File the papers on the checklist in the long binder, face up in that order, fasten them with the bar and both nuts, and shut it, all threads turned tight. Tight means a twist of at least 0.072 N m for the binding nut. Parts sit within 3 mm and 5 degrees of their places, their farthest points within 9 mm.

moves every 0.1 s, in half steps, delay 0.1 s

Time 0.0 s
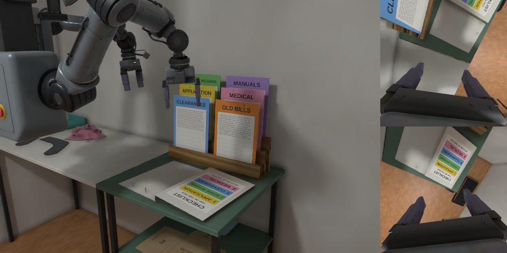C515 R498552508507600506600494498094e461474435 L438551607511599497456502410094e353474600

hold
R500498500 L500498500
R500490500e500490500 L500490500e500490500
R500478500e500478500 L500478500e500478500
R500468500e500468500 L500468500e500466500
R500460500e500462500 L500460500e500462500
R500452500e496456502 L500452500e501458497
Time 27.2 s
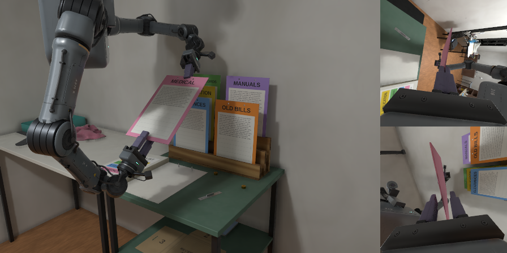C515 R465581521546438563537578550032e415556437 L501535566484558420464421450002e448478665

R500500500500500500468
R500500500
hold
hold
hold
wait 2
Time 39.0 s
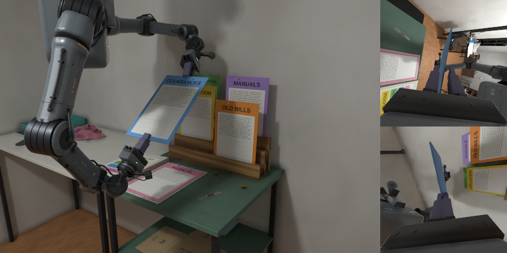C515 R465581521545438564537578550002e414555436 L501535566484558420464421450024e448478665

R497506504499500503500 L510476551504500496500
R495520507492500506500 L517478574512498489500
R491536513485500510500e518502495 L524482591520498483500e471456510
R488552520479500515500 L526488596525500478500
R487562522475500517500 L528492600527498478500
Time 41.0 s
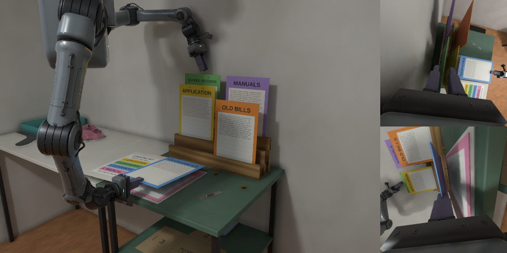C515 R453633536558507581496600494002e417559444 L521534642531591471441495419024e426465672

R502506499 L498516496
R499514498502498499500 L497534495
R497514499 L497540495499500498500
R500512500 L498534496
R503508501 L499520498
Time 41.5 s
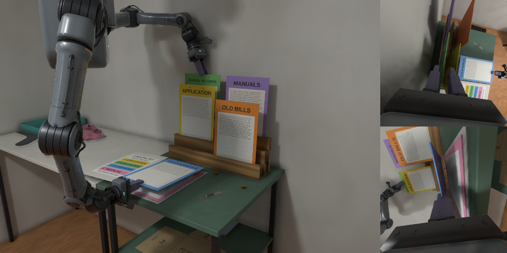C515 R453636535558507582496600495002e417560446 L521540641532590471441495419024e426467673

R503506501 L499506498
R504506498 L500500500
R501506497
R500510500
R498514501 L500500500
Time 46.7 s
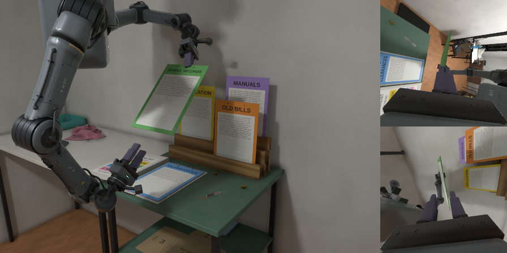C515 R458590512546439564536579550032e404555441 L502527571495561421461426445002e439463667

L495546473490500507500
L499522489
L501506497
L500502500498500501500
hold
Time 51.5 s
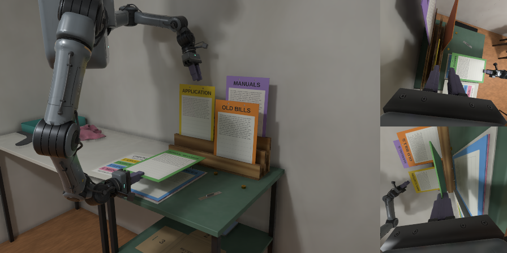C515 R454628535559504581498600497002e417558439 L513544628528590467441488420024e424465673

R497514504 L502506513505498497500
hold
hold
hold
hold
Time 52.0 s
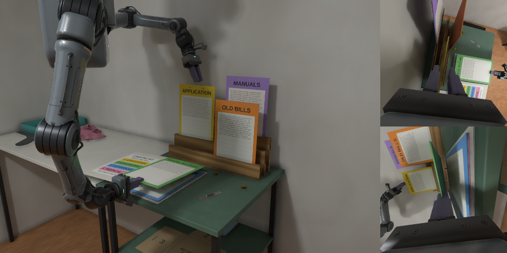C515 R453633536559507581495600494002e416558443 L514546632531591471442494419024e423468674

R500506500501500497500 L499516498
R500514500 L498532496
R498514501 L497538495
R500512500502500499500 L497534495
R502508499 L499520498501500497500
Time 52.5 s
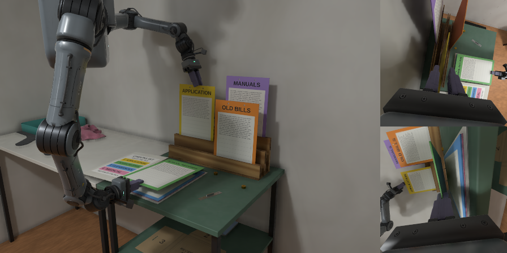C515 R452636536559507581496600494002e415559446 L514553631531591471442494419024e424469674

R503506501 L500506500
R502506499
R502506499
R500508500
R500510500502500499500
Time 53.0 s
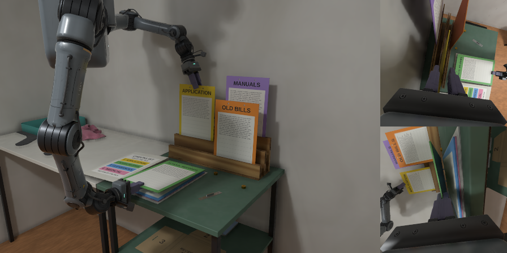C515 R453638536559507581496600494002e415560449 L513555631532590472442495419024e423470674

R500508500
R501506502
hold
hold
L500500500500500500476
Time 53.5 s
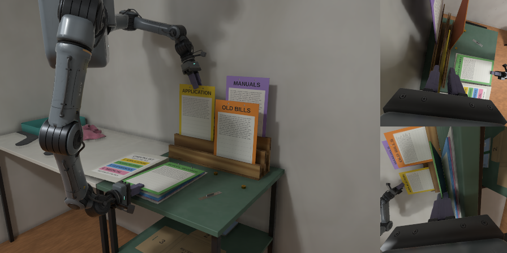C515 R453640536559507581496600495002e414561452 L513555631532590472442495419024e423470674

hold
hold
hold
hold
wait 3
R500498500502500499510 L499480498
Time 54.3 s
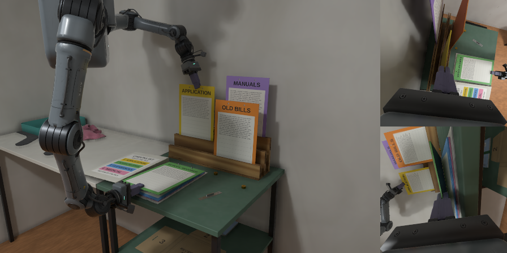C515 R453640536559506581496600495002e414561452 L513555631532590472441495419002e423470674

L499458498
L499436498500500500500
L498424496
L498416496502500499500
L496418493
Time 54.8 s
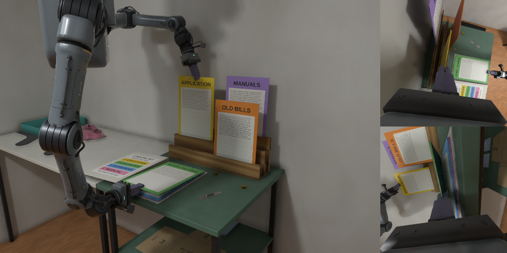C515 R453640536559506581496600495002e414561452 L513542630532590472442496419002e421467674

L487432466495500503500e497474495
R498500496 L475448437488502508500
R488500481 L467460418484502513500
R477500467 L467468409479500513500
R468498455501500497500 L471478407477500516500
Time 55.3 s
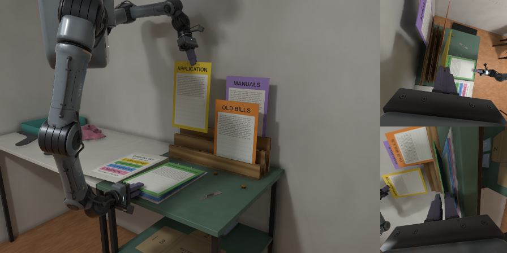C515 R452640534559506581497600495012e414561451 L508524618527590466442487420002e421461673

R469492453503500496500 L480486412474500520500
R487466462512500492500 L492498423472500521500e529494492
R508438471521500485500 L501508430470500520500
R520422477527500482500 L502514434470500520500
R522414478529500481520 L501522435471500519500
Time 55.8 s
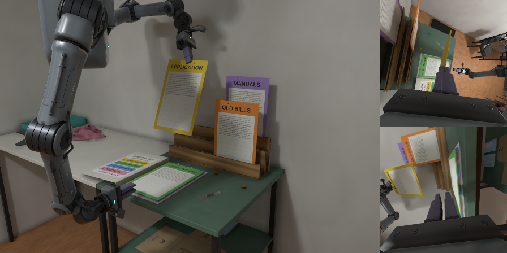C515 R447633524559495581503600504012e409558445 L503522595511582444447457427002e428461671

R523412479529500478500 L499528431471500519500
R523412479531500477500 L497532428472500521500
R525410478531500477500 L495536428472500521500
R522410478529500478500 L494538431473500518500
R520414477529500481500 L494532445479500513500
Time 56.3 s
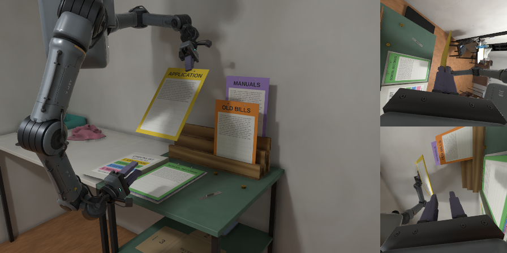C515 R453609517554462575523592531032e407556440 L502530575497565424458430442002e439469669

R520422478529500481500 L494522461487500509500
R517438485523500484500 L497510481492500506500
R511456490515500490500
R504478496508500494500 L500500500
hold
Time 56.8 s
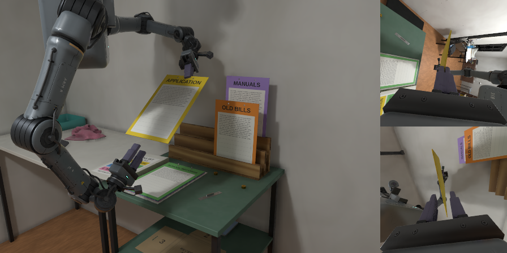C515 R458590512546439564536579550032e404554439 L501535566492556417464421450002e444475667

hold
hold
R507490510
R515480521
R522472529
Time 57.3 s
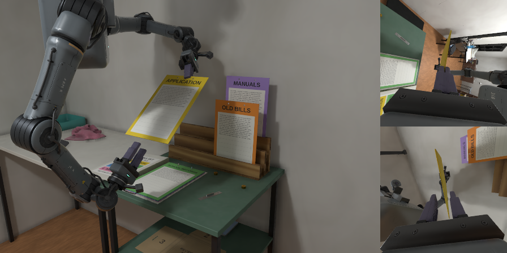C515 R459588513546438564537578550032e405555439 L501535566492556417464421450002e444475667

R523468531501500502500
R519472529
R514478522
R508488512
hold
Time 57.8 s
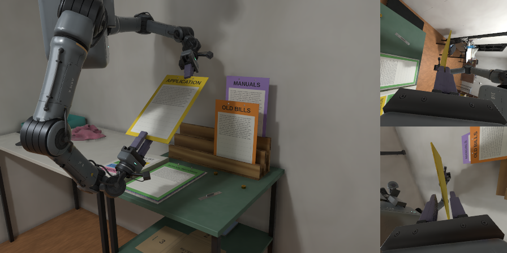C515 R464581521546438563536578551032e413555435 L501535566492556417464421450002e444475667

hold
R500500500500500500468
hold
hold
hold
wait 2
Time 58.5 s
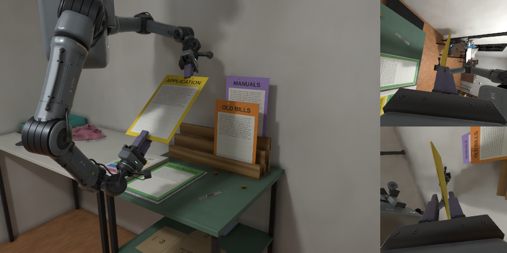C515 R464581521546438563536578551019e413555435 L501535566492556417464421450002e444475667

hold
hold
hold
hold
L500500500500500500522
Le501490502
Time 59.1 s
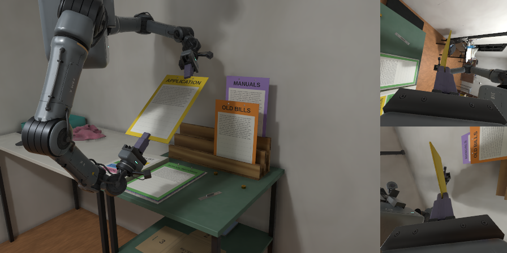C515 R464581521546438564536579550002e414555434 L501535566492556417464421450002e444475667

hold
hold
hold
hold
L501494511
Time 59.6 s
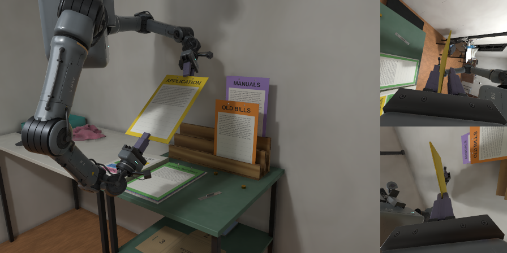C515 R464581521546438563536579550002e413555435 L501535566492556417464421450024e444474667

L503482528
R497506504496500502500 L508480534505494497500
R496520509492500506500 L514492527517486494500
R493536513485500510500e514504497 L516506514524482490500
R488554517479500515500e519502493 L517514507526478489500
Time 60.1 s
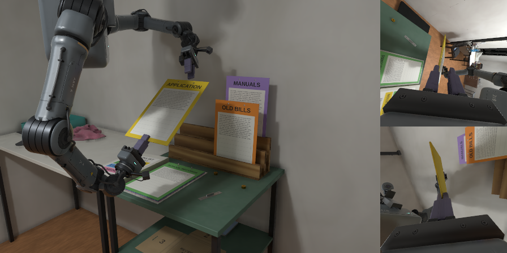C515 R464584522549443566533582546002e414554434 L503532572500562422465427442024e440472669

R484564522475500517500 L517516503526478489500
R482568522473500518500 L517518498528478488500
R482570522472500521500 L518518500528476488500
R484570522471500522500 L516518501528476488500
R482572522471498519500 L516516501528478488500
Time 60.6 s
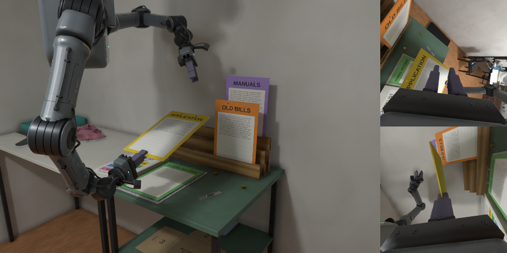C515 R459603528557473577516596522002e418554432 L508537573523579443474448418024e442468667

R482578522473498518500 L518514500526478489500
R480586522475500517500 L517516503527478491500
R478592522479500515500 L515516503529478490500e554466457
R482582518484500513500 L514514502528478488500
R490560512490500507500 L514514502526478489500
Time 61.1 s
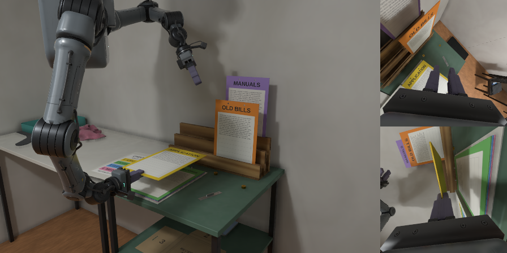C515 R454626534559503581499600498002e417556437 L513542573541587472489474404024e453461659

R494536505 L512512501522480491500
R499514503500500500500 L509508500517486494500
L505504502512492496500
hold
hold
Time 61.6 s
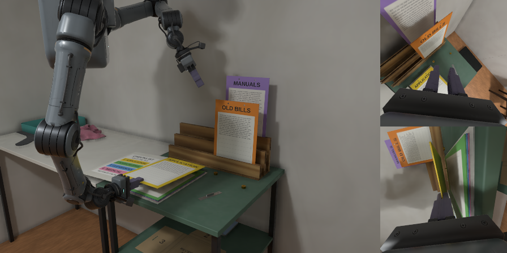C515 R453633535558507581496600494002e416559443 L515544574549587492501490400024e466456646

hold
hold
R499506498
R499512498502498499500
R498514501
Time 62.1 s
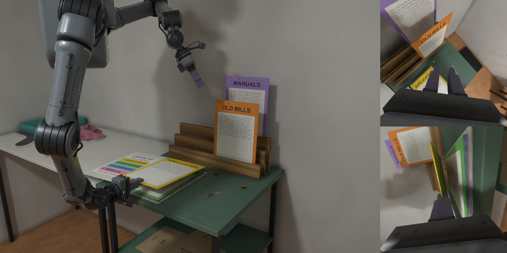C515 R452634535558507581496600494002e416559444 L515544574549587492501490400024e466455646

R500512500502500499500
R500510500
R502508499
R504506498
R502506499
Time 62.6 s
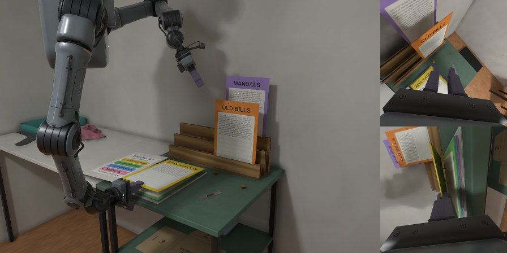C515 R453638535558506581496600495002e415560447 L515544574549587492501490400024e466455646

R500506500
R499506503
R501506502
R500504500
hold
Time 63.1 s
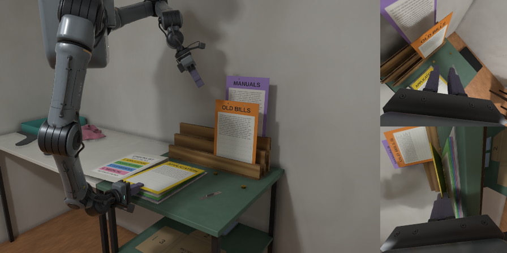C515 R453640535558507581496600495002e415561450 L515544574549587492501490400024e466455646

hold
hold
R500498500502500499510
hold
hold
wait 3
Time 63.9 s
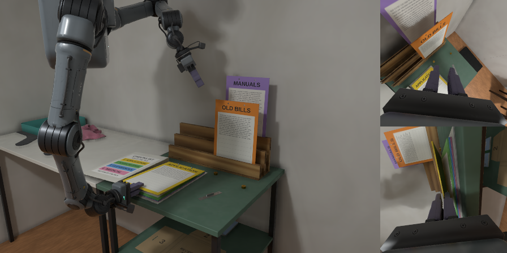C515 R452640535558506581496600495012e415561450 L515544574549587492501490400024e466455646

R499500498
R489500483
R477500467
R468500454
R471500443498500496500
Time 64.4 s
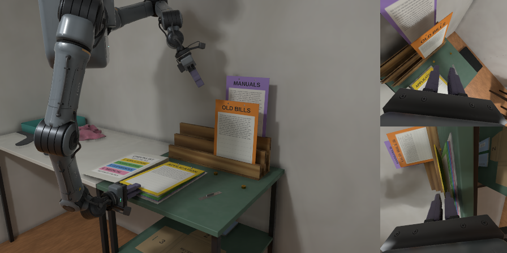C515 R449640530558506581496600495012e413560449 L515544574549587492501490400024e466455646

R491498428492502493500
R515494414484502490500
R530492404478502488500
R534492400476504488500
R534492400476504488500
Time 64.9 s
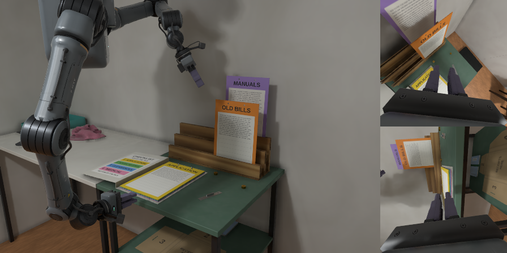C515 R451638508560512579504598482012e413554434 L515544574549587492501490400024e466455646

R536492399475502490510
R539492400473502491500
R539494400471504492500
R539494400470504495500
R543492400469504496500
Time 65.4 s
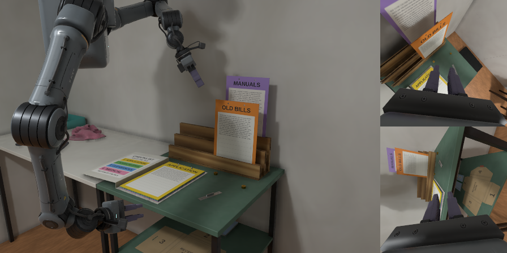C515 R461636479564527572511589456022e419543415 L515544574549587492501490400024e466455646

R546492400467504497500e539448449
R544494401466504499500
R547494402464504500500
R546494405463504503500
R547494411463504507500
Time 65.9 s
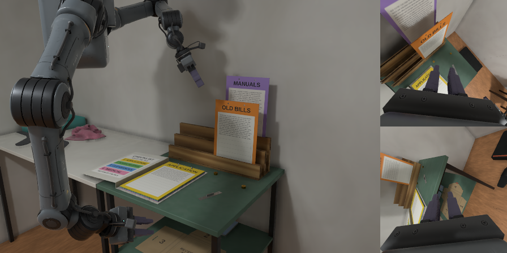C515 R473635451566549557510570429022e429528401 L515544574549587492501490400024e466455646

R547494416463504507500
R546494418464504509500
R542494423465506511500
R543494426466506513500
R542494432466506513500
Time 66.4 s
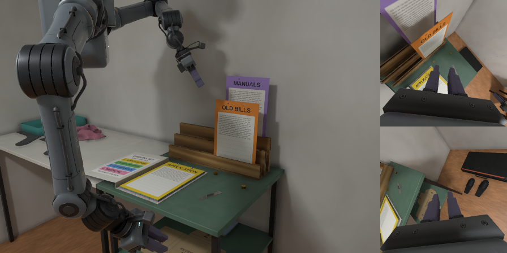C515 R486633428563570533501542409022e439511393 L515544574549587492501490400024e466455646

R541494434465506515500
R538494438466506517500
R538494443468508516500
R535494449471508514500
R527496464478506514500
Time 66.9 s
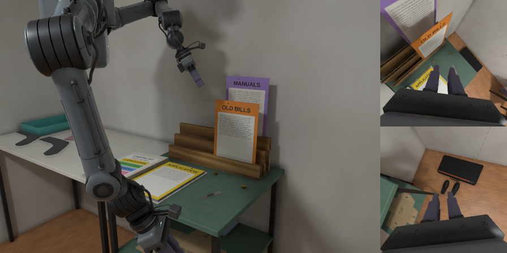C515 R497631411552585505491511401022e446500390 L515544574549587492501490400024e466455646

R519496475485504510500
R509498487492502506500
hold
R498502501500500500500
hold
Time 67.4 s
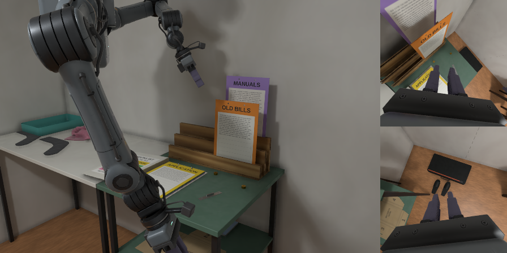C515 R500630406547588495488500401022e448497390 L515544574549587492501490400024e466455646

hold
R500500500 B500500501
B499503506
B498509517
B497515530
B495521542
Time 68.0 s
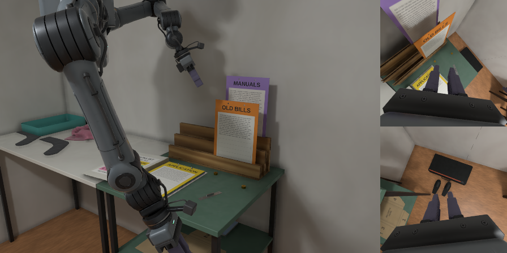C515 R502630409547588496491500400022e451497392 L513544577549587493503490401024e462455649

B494525551
B493529559
B492533566
B491536572
B490537575
